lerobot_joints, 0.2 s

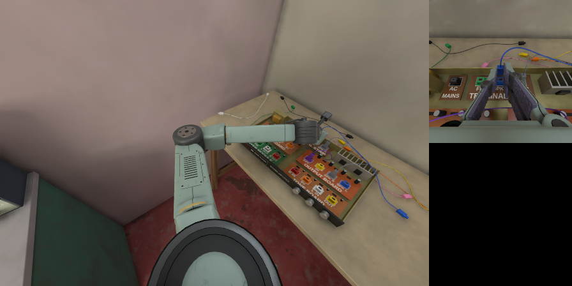R joints -19 79 87 114 143 56 -52, 710 -442 77, 52 -67 -53, -80 -60 -3, 12. Torso joints 619. Base. Camera 234 0 547, 67 0 -75, 0 -100 0
{"j1.pos": -19.0, "j2.pos": 78.8, "j3.pos": 87.2, "j4.pos": 113.8, "j5.pos": 142.5, "j6.pos": 55.9, "j7.pos": -51.7, "grip.pos": 10, "t1.pos": 619.3, "forward.pos": 0.0, "left.pos": 0.0, "turn_left.pos": 0.0}

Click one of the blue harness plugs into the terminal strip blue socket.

{"j1.pos": -19.3, "j2.pos": 77.4, "j3.pos": 88.1, "j4.pos": 114.1, "j5.pos": 144.7, "j6.pos": 55.7, "j7.pos": -52.3, "grip.pos": 0, "t1.pos": 619.2, "forward.pos": 0.0, "left.pos": -0.1, "turn_left.pos": 0.0}
